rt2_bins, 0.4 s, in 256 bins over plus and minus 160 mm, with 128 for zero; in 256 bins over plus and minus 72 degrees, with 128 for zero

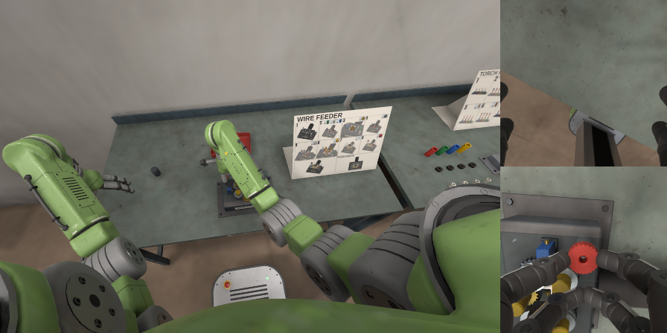R 503 22 126, -1 0 -100, 100 9 -1, 19, tips 18 -17 146, 18 18 146, -18 4 145, -18 -4 145. L 419 424 221, 0 0 -100, 49 -87 0, 126, tips 18 74 147, 18 -74 147, -18 -74 147, -18 74 147. Base. Head -8 58. Camera 102 -7 830, 52 -8 -85, -14 -99 0

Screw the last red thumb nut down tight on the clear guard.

0 127 128 128 128 128 121 247 128 128 128 128 128 128 128 128 128 128 128 128 128 128 128 128 128 128 0 128 128 128 128 128 128 128 128 128 128 128 128 128 128 128 128 128
